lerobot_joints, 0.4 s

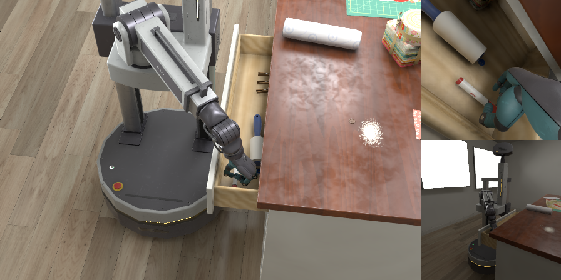R joints -42 81 28 10 -65 -55, 435 374 753, 14 -33 -93, -1 94 -33, 14, tips 17 27 104, 16 76 107, 6 36 87, -8 31 78, -18 32 69. Torso joints 559. Camera 1478 455 2259, -62 -10 -78, -14 99 -2
{"j1.pos": -41.9, "j2.pos": 80.9, "j3.pos": 27.5, "j4.pos": 9.9, "j5.pos": -64.5, "j6.pos": -55.5, "grip.pos": 15, "thumb_x.pos": 17.4, "thumb_y.pos": 26.9, "thumb_z.pos": 104.1, "index_x.pos": 16.3, "index_y.pos": 75.5, "index_z.pos": 107.1, "middle_x.pos": 6.3, "middle_y.pos": 36.1, "middle_z.pos": 86.6, "ring_x.pos": -8.4, "ring_y.pos": 31.0, "ring_z.pos": 77.7, "little_x.pos": -18.1, "little_y.pos": 31.5, "little_z.pos": 69.4, "t1.pos": 559.3}

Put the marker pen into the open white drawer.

{"j1.pos": -41.9, "j2.pos": 91.8, "j3.pos": 21.7, "j4.pos": 9.1, "j5.pos": -75.4, "j6.pos": -53.6, "grip.pos": 17, "thumb_x.pos": 16.4, "thumb_y.pos": 21.8, "thumb_z.pos": 104.1, "index_x.pos": 16.9, "index_y.pos": 73.9, "index_z.pos": 105.1, "middle_x.pos": 6.6, "middle_y.pos": 36.0, "middle_z.pos": 86.8, "ring_x.pos": -8.3, "ring_y.pos": 31.1, "ring_z.pos": 77.7, "little_x.pos": -18.1, "little_y.pos": 32.1, "little_z.pos": 70.5, "t1.pos": 559.4}
